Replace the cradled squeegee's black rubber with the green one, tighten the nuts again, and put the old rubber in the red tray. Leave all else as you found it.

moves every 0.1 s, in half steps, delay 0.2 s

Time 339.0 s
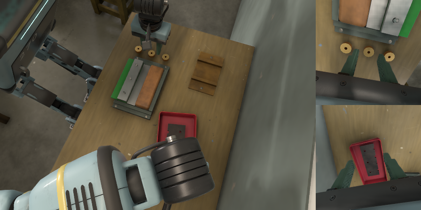C570 R506630254500600500401500510062e431581237 L493658357500600500406500534040e503609434

L498516501
L498530501
L498532501
L500526503
L500514503
L500504500
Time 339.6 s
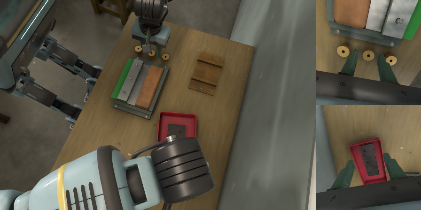C570 R507630254500600500401500510062e431581237 L493665357500600500406500534040e502613435

hold
hold
L500500500500500500460
hold
hold
hold
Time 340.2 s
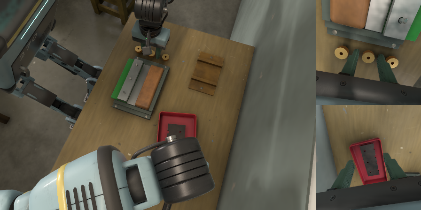C570 R507630254500600500401500510062e431581237 L493665358500600500406500534025e502613435

L500498500
L500492500
L500484500500492500500
L500472500502454499500
L500460497503414500500e504478492
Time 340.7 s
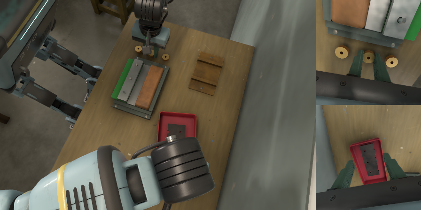C570 R507630254500600500401500510062e431581237 L493663357500600500405500532022e502612435

L497450493501396502500e504472486
L494444487500394500500e505472481
L488446479500394500500e506472472
L483452470500394500500e507468467
L479464461500396500500e506454459
